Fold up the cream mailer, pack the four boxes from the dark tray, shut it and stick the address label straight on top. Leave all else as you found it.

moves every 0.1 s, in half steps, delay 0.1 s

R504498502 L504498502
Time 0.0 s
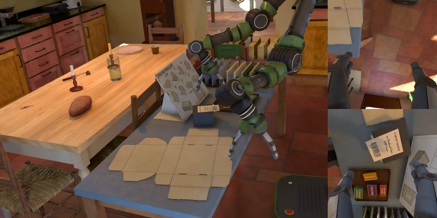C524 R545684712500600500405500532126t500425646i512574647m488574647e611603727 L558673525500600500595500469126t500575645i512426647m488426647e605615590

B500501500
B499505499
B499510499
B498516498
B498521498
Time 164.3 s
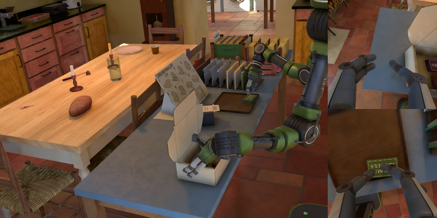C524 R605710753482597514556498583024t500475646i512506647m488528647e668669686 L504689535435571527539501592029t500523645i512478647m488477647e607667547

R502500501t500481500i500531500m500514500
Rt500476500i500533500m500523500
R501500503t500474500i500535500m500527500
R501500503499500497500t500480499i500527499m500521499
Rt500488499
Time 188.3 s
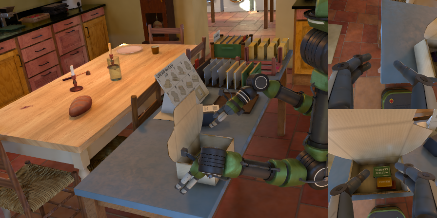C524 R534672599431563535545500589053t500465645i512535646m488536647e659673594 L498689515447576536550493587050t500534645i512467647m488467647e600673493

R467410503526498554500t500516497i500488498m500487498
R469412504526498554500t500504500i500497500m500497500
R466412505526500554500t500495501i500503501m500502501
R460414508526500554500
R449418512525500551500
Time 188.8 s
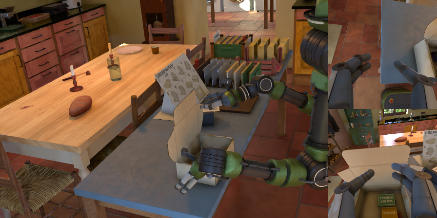C524 R526652600413523543544500590044t500469645i512531646m488531646e661672594 L498689515447576536550493587050t500534645i512467647m488467647e600673493

R428440526520500540500
R413466538513500527500m500501500
R414492541508500515500
R431512534
R460524520
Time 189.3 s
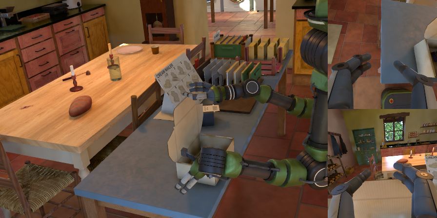C524 R509642607410497544544500590050t500466645i512533646m488533647e647673594 L498689515447576536549493587050t500534645i512467647m488467647e600673493

R486528509
R507524499
R520514492
R525512490
R526512489
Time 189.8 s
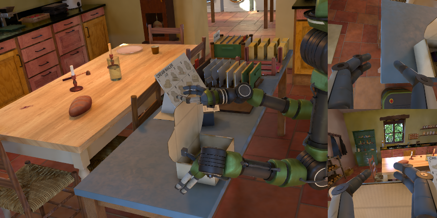C524 R507646608410496544544499590050t500466645i512533646m488533647e648673594 L498689515447576536550493587050t500534645i512467647m488467647e600673493

R526514489
R526514489
R527516487
R527518487m500502500
R526520489
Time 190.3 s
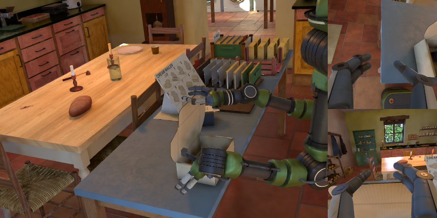C524 R512646605411495544545498590049t500466645i512533646m488532647e653673594 L498689515447576536550493587050t500534645i512467647m488467647e600673493

R524522488
R526528489
R527534487
R527542487m500503500
R527550487
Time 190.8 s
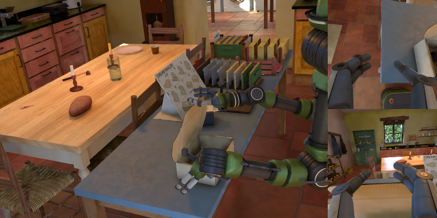C524 R518648602411495545545497589049t500466645i512533646m488532646e660673594 L498689515447576537550493587050t500534645i512467647m488467647e600673493

R521554490490496497500
R518548491491494495500
R513546493490492493500m500504500
R512546495491490491500
R506546497494492490500
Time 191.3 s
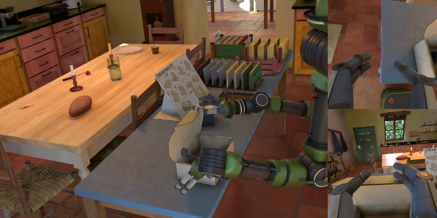C524 R522659600409501542542499591050t500466645i512533646m488533646e665672594 L498689515447576536550493587050t500534645i512467647m488467647e600673493

R504546500494492490500
R499548502494492490500
R498548504494492490500
R494548503495492488500
R498544504495494488500m500502501 L500498504502502501500
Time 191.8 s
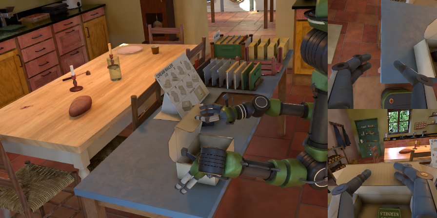C524 R521669600407509537537500593050t500466645i512533646m488534646e665672593 L498689515447576536550493587050t500534645i512467647m488467647e600673493

R525532499496494491500 L494496524505508507500
R557520503497494494500m500501501 L488492550509514514500
R575518534497486492500 L484490575515522519500
R573516572497474487500 L482486587518526523500
R556518605497464485500m500499500 L479486593518528525500
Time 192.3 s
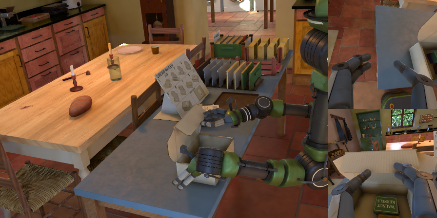C524 R530675603406516530531499595050t500466645i512532646m488535647e673670589 L495688524445570546558492581050t500534645i512467647m488467647e599673493

R540522624498458483500m500498499 L475486593518528525500
R528524638497454480500 L475488593518528525500
R523526643498454479500 L474488594520528526500
R500520635498460481500 L476488595520528526500
R473514621498470486500 L477486596520528526500
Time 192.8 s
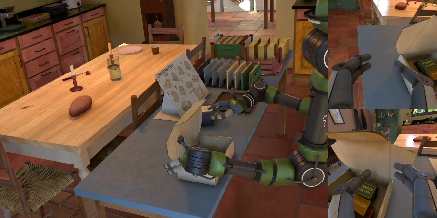C524 R537681630404529499499499600050t500466645i512533646m488533646e652673594 L490685545445551566575495566050t500534645i512467647m488467647e591672495

R448508592498482490500 L479486588519526524500
R438502563 L482488578517524520500
R453500530 L488492550511516514500
R476498512 L494496524505508507500
R495498502
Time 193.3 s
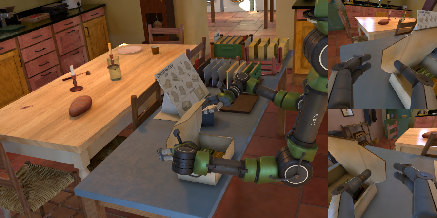C524 R527682646407534488488500599050t500466645i512533646m488533646e637671609 L485683563451535580585500552050t500534645i512467647m488467647e583670497

hold
hold
hold
hold
R501500498
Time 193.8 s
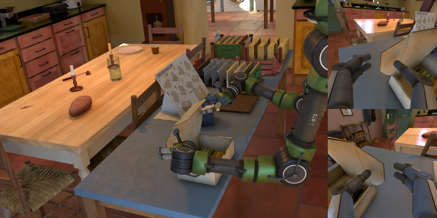C524 R526682646407534489488500599050t500466645i512533646m488533646e637670609 L485682563451534581586500552050t500534645i512467647m488467647e583670497

L502500496
R502500496
hold
R501498498
hold
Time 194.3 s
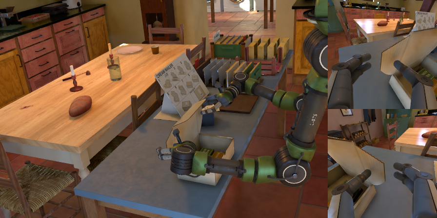C524 R526683646407534489488500599050t500466645i512533646m488533646e637671608 L485683563451534580586500552050t500534645i512467647m488467647e583670497

hold
R494498486 L508498515
R485498472 L513498531
R480500460 L517498545
R476500459 L518498548500502500500
R476500459 L518498548
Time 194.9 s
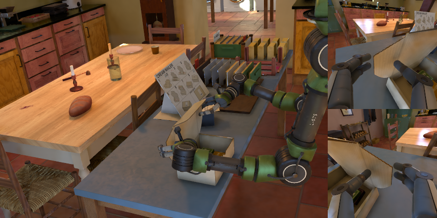C524 R523683640407534489488500599050t500466645i512533646m488533646e637671607 L488683569452534581586500552050t500534645i512467647m488467647e584671498

R476498459500502500500 L518500543500500500500
R483498467500516500500 L514500534500486500500
R490498477502530501500 L511498522500470500500
R498498483502540501500 L511496513502460501500
R501496485500544500500 L513496509502456501500
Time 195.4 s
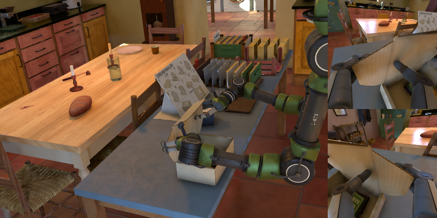C524 R519683634406535502502500600052t500466645i512535646m488536646e642672601 L490683576441535573578500562053t500534645i512465647m488464647e591672498

R501496485500544500500t500501500i500499500m500499500 L513498509502456501500t500499500m500502500
R501498485500544500500t500505499i500496500m500496500 L513498509500456500500t500496499i500504499m500505499
R501498485502544501500t500509498i500492499m500492499 L514498507500456500500t500491499i500508499m500508499
R506498483502544501500t500511498i500490499m500490499 L517498506499456502500t500489498i500510499m500511499
R510498476501542503500t500496501i500499500m500497501 L524498506499458502500t500493498i500507499m500508499
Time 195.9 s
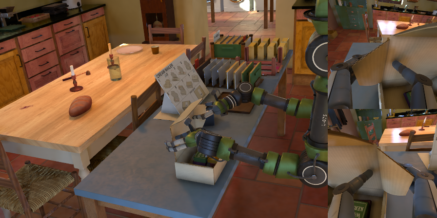C524 R519682633412535533535499594041t500474644i512531646m488533646e652673594 L491682576421535551554500584042t500527644i512469646m488467646e603673495

R516498470501538503500t500492502 L532498508501462503500t500497500i500505500m500507500
R518498464502526505500i500504501m500501501 L539498507504474505500t500510502i500495501m500498501
R522498466503514508500i500503501 L540498505505486507500i500493501m500496501
R517498475 L530498502503494506500i500493501m500496501
R511498488503502504500i500501500 L518498500i500495500
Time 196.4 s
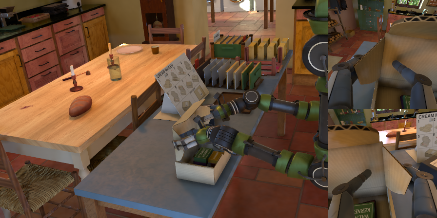C524 R523682627418531548551500586051t500466646i512534647m488534647e660673591 L498682577412531536538500593051t500533645i512466647m488465647e610673490

Ri500499500 Li500499500
Rm500498500 Li500501500
Li500502500m500502500
Rt500505500i500495500m500499500 Lt500496500i500504500m500501500
R505498494i500494500 L508498497500502500500t500495500i500505500
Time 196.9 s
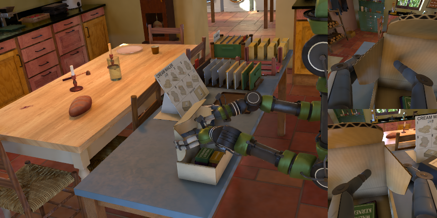C524 R523682626418531548551500586049t500467646i512533647m488534647e661672591 L499682577412531536538500593051t500533645i512466647m488464647e610673490

R509500491500498500500t500506500i500499500 L513500496t500495500i500501500
R512500490500496500500t500506500i500501500 L514500494500504500500t500495500i500499500
R513498493500496500500t500506500 L513498496t500495500
R512498495500496500500t500506500 L511498497500504500500t500495500
R510498494500496500500t500506500 L511498497500504500500t500495500
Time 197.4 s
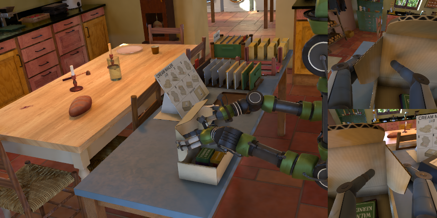C524 R525682625417531546549500587040t500476646i512532647m488534647e663672591 L501682577413531538540499592043t500525646i512466647m488464647e612672488

R508498493500496500500t500506500 L510498498500504500500t500495500
R506498492500496500500t500506500 L510498498500504500500t500495500
R505498494500496500500t500506500m500499500 L509498500499504502500t500495500
R505498494500496500500t500506500m500499500 L507498499499504502500t500495500
R505500496500496500500t500506500 Lt500495500
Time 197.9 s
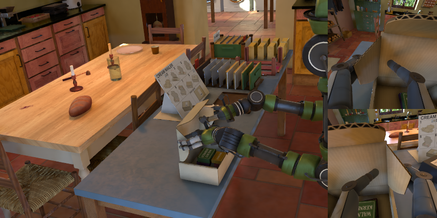C524 R526682624416531544546500589031t500485646i512533647m488535647e664672590 L503682576414531541543500590036t500518646i512466647m488464647e613672488

R505500496t500506500m500499500 L504498500500502500500t500495500
Rt500506500 Lt500495500
Rt500506500 L504500497t500495500
R503498499t500503498i500496499m500496499 Lt500495500
Rt500507495i500491498m500491498 Lt500495500
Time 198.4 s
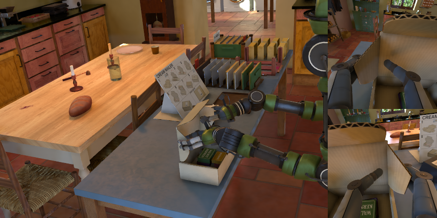C524 R527682623415531543545500589023t500494645i512533647m488536647e664672590 L503682576415530542544500590028t500510646i512466647m488464647e614672488

Rt500511493i500487497m500487497 Lt500495500
Rt500510494i500487497m500487497 Lt500497498i500504499m500504499
Rt500508496i500489498m500489498 Lt500493496i500508499m500509499
Ri500491498m500491498 Lt500489493i500513497m500514497
Rt500503500m500492499 L502498501t500490494m500514497
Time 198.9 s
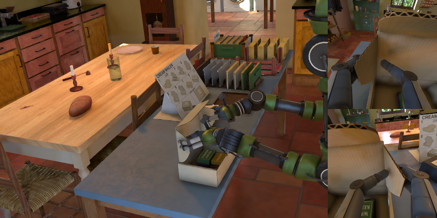C524 R527682624415531543545500589000t500506638i512522645m488525645e664672590 L503682576414531542544500590015t500501642i512470646m488468646e614672488

Rt500503500i500492498m500493499 Lt500492496i500512497m500513497
Rm500493499 Li500510498
Rt500504499i500492498m500492498 Lt500497500m500508499
Lt500497500i500508499m500507499
Ri500491498
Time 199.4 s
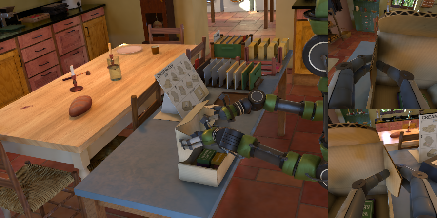C524 R527682624415531543545500589000t500508639i512521645m488523645e664672590 L503682576414531542544500590000t500493639i512477645m488477645e614672488

R499498497t500504498m500491498 L502496501t500496499i500508499m500507499
R490492493t500505498 L492492503t500495498i500509498m500508498
R478486491i500490497 L478488504
R460486499 L461488514t500495498i500510497m500509498
R446490513500498500500i500489497m500490498 L451492522
R437494522t500505497 L444496530500500500500i500511497
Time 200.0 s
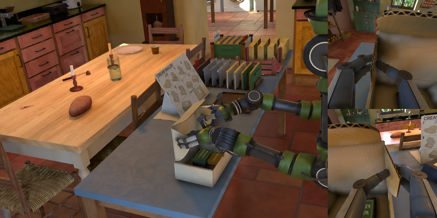C524 R521681624415531543545500589000t500508640i512522646m488524646e659673592 L497681578414531542544500590000t500492640i512477646m488477646e609673491

R434496527500496500500 L443496531t500494497
R434496527 L443496531500498500500
R437496526 L446498531
R449504521 L458504525
R462510512500498500500 L472512519
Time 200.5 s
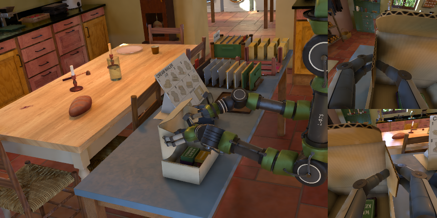C524 R507681630415531541544500590000t500508640i512522646m488523646e645673596 L485681584414531541543500590000t500492640i512476646m488476646e598673499

R484514501 L492516512500500500500
R501514489501498503500 L509514505
R515516483502498505500 L523516499501500503500
R524520481503498506500t500506496 L531522496502500505500t500494496
R525524482503500508500 L532524494505502507500
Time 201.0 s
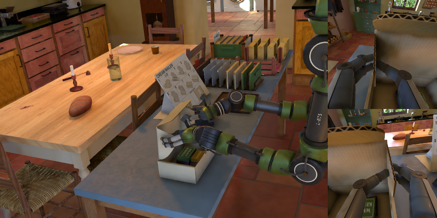C524 R507683629413528541543500590000t500508640i512523646m488523646e645673596 L486684584413528540542500591000t500492640i512476646m488476646e598673498

R525528482504500509500m500491497 L532528494504502509500
R525530482504500509500 L531530491504502509500
R527532482504498509500 L531532491504502509500
R526534484504498509500 L529532492505502507500
R523534485503498511500 L527534491504500509500
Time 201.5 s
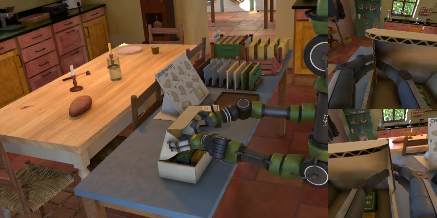C524 R513688626412519543543499590000t500508640i512523646m488523646e652673594 L492688582411519541542500591000t500492641i512475645m488477646e605673494

R523536487503498511500 L524534492504500509500
R522536489502498510500 L522534491504502509500
R522536493503498508500 L521534490505502507500t500493495
R520534497503500506500 L517532489505502507500m500508498
R514526498 L513524493
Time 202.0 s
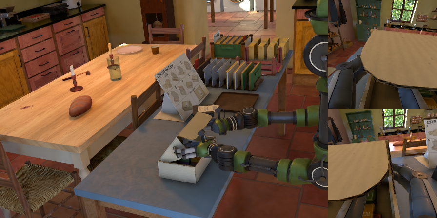C524 R518694624410511543543500590000t500507640i512522645m488523646e657673592 L496694579410511542542500591000t500493640i512476645m488477646e609673491

R509516500 Li500512498
Rt500508495 Li500511498m500508497
hold
hold
R504504502t500504498i500495499m500496499
R504502505t500499500i500499500m500499500
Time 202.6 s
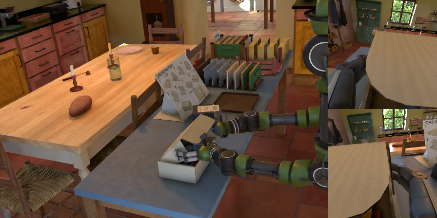C524 R519695624410510543543499590000t500507640i512522645m488523646e658673592 L497695578410510542542500591000t500493640i512476645m488477646e609673491

R505500507t500499500i500501500m500502500
R504500509t500498500i500503500m500503500
R504500509t500497500i500504500m500504500
R510500507t500485502i500509500m500508500 Lt500491494m500510497
R531498496t500469504i500516501m500516501 L503502499
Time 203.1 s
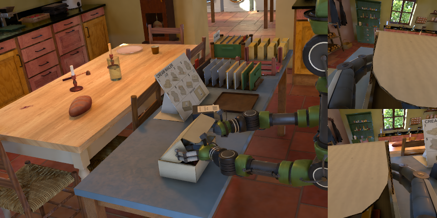C524 R520695626410511543543499590010t500500641i512527646m488528646e658673592 L497695579410510542542500591000t500492640i512478645m488477646e609673491

R554496483t500465504i500523501m500522500
R576496474t500465503i500527501m500526500
R585496479497500496500t500474501i500517500m500517500
R587494520492500485500i500507500m500507500
R578490567485498472500t500492499i500498499m500499499
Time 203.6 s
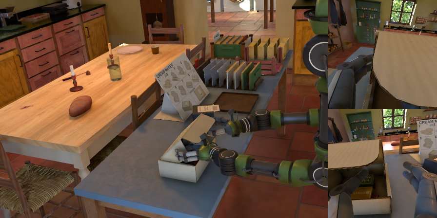C524 R535695623410514542543500590083t500455646i512555647m488555647e672671587 L497695579410510542542500591000t500492640i512478645m488477646e609673491

R550470595476494459500i500495499m500495499
R521452599469488450500i500494500m500494500 Li500509499
R488436588466480449500i500495500m500495500
R464434574465472450500i500497500
R442450551465464459500
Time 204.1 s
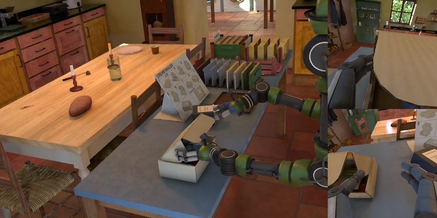C524 R538686641417550525533507594080t500451645i512548647m488548646e656673591 L497695579410510542542500591000t500492640i512478646m488477646e609673491

R426470529463456467500
R415488512463450476500
R411496503462448483500
R406502499461446484500
R404506493463448485500
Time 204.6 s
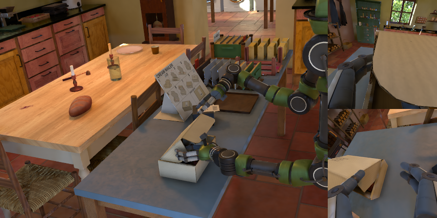C524 R520683644428566479501531595079t500451645i512548647m488548646e625666617 L497695579410510542542500591000t500492640i512478646m488477646e609673491

R407510479466454487500
R411516463472460490500
R418524440478472491500
R423532418487484495500
R431540399
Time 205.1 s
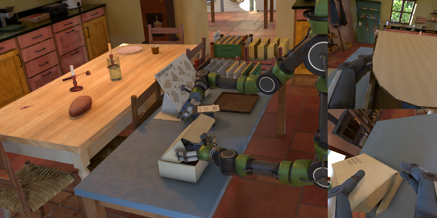C524 R501687635443563447479551584079t500451645i512548647m488548646e599648630 L497695579410510542542500591000t500492640i512478646m488477646e609673491

R434542392
R444542399
R458544415
R474544437
R489544456 Lt500490493i500508498m500509497
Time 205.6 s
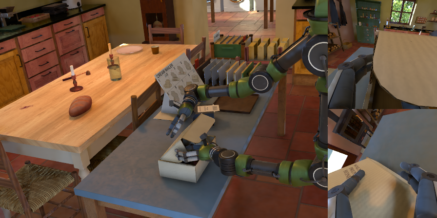C524 R489697615443563447478551583079t500451645i512548647m488548646e591644623 L497695579410510542542500591000t500492640i512478646m488477646e609673491

R496534473
hold
R503506495
hold
hold
hold
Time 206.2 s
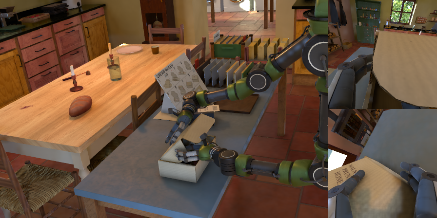C524 R488702612443563447479551583079t500451645i512548647m488548646e589642623 L497695579410510542542500591000t500492640i512478646m488477646e609673491

hold
hold
R504498497
hold
Rt500500501
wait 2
R503500499
Lt500492495i500506499m500507498
L499500497t500497499i500502500m500502500
Rt500499499 L499498493t500501500i500499500m500499500
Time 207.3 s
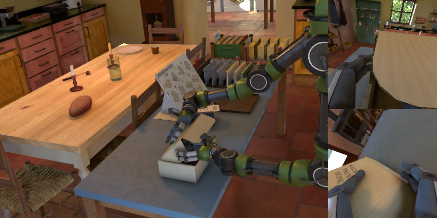C524 R488702612443563447479551583079t500451646i512548647m488548646e589643622 L497696579410510542542500591000t500492640i512478646m488477646e609673491

L497498489t500502500i500498500m500498500
L495498488500500500500t500503500i500497500m500497500
Rt500501500 L493498487t500503500i500495500m500495500
L498498486t500519502
L519498476t500526503i500499500m500499500
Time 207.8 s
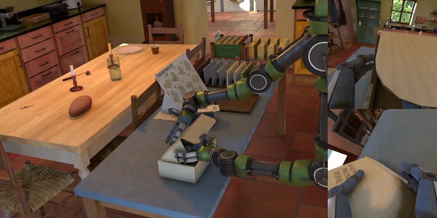C524 R488702611443563447479551583081t500450645i512548647m488548646e589643622 L496695577410510542543500590008t500498641i512473646m488473646e610673490

Rt500502500 L543496468t500525503i500502500m500503500
L566496460t500511502i500505500m500505500
L570494451498502499500t500502501i500506500m500506500
Rt500502500 L541494424497512492500i500506500m500506500
L507488403494524486500
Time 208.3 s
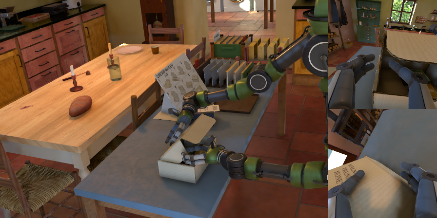C524 R488702611443563447479551583080t500451645i512548647m488548646e589643622 L506695569410511543543500590028t500522645i512477646m488477646e622671484

L495450414498534490500t500499500
L502410449502538501500
L519384498508536511500
Rt500502501 L535386541509530514500
L551420585508520511500
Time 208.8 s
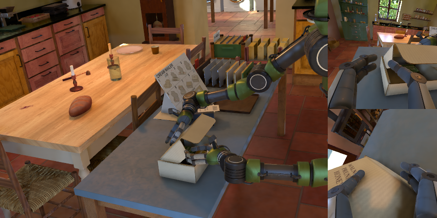C524 R488702611443563447479551583080t500451645i512548647m488548646e589643622 L508680558424512564564499577024t500521645i512480646m488480646e624671490

L560458614
L566486633
L567498636
L563504631
Rt500501500 L557510621
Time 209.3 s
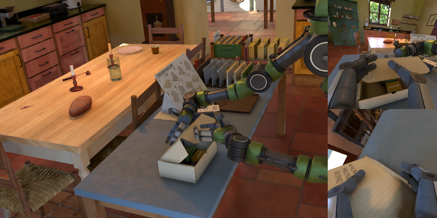C524 R488702611443563447479551583079t500452646i512548647m488548646e589643622 L521672583427508568568499573024t500521645i512480646m488480646e619671483

L543520599
Rt500501499 L528526573
L515522541
hold
hold
